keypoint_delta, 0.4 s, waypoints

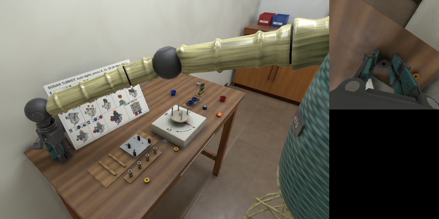R -436 627 534, 0 100 0, -91 0 41, 38. Base. Camera 648, 0 59 81, 100 0 0

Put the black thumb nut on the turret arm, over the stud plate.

R501500502500499499500499500 B500500500
